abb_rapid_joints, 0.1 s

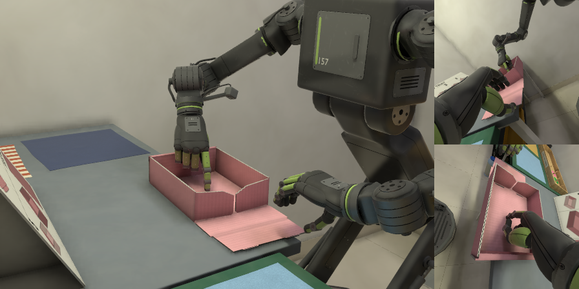R joints 44 38 -55 108 63 -74 -11, 425 -91 19, -6 -11 -99, 40 91 -13, 0, tips 33 78 95, 29 111 121, 5 41 64, -10 37 58, -22 37 55. L joints 39 68 -63 91 154 -60 -105, 391 223 44, 4 -59 -80, -6 80 -59, 46, tips 15 -17 125, 21 -77 125, 4 -77 125, -12 -78 121, -27 -80 110. Torso joints 372. Base. Camera 981 828 438, -53 -79 -31, -84 54 3
T_ROB_R: MoveAbsJ [44.4,37.5,-54.9,108.2,63.2,-73.6,-10.5], vmax, fine, tool0;
T_ROB_R: g_MoveTo 0.0;
T_ROB_R: Set_thumb [32.9,77.8,94.8];
T_ROB_R: Set_index [28.9,110.7,121.0];
T_ROB_R: Set_middle [5.1,40.6,63.9];
T_ROB_R: Set_ring [-9.7,37.4,58.3];
T_ROB_R: Set_little [-22.0,37.5,54.5];
T_ROB_L: MoveAbsJ [39.0,67.9,-63.4,91.0,153.8,-60.0,-104.6], vmax, fine, tool0;
T_ROB_L: g_MoveTo 45.5;
T_ROB_L: Set_thumb [14.6,-16.5,124.6];
T_ROB_L: Set_index [20.9,-76.8,125.5];
T_ROB_L: Set_middle [3.7,-77.3,125.5];
T_ROB_L: Set_ring [-12.0,-77.8,121.4];
T_ROB_L: Set_little [-27.2,-79.6,109.6];
Set_torso [372.2];
Set_base [0.0,0.0,0.0];

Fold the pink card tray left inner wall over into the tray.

T_ROB_R: MoveAbsJ [44.8,37.1,-55.9,107.6,62.8,-75.1,-10.5], vmax, fine, tool0;
T_ROB_R: g_MoveTo 0.2;
T_ROB_R: Set_thumb [32.9,77.7,94.7];
T_ROB_R: Set_index [29.0,97.7,124.8];
T_ROB_R: Set_middle [5.2,39.8,64.7];
T_ROB_R: Set_ring [-9.8,37.7,58.2];
T_ROB_R: Set_little [-21.6,37.5,54.8];
T_ROB_L: MoveAbsJ [34.1,65.5,-58.5,88.2,151.1,-61.5,-105.1], vmax, fine, tool0;
T_ROB_L: g_MoveTo 45.6;
T_ROB_L: Set_thumb [14.7,-16.3,124.6];
T_ROB_L: Set_index [20.9,-77.0,125.5];
T_ROB_L: Set_middle [3.5,-77.6,125.7];
T_ROB_L: Set_ring [-12.0,-77.6,121.4];
Set_torso [371.3];
Set_base [-0.1,0.1,0.0];
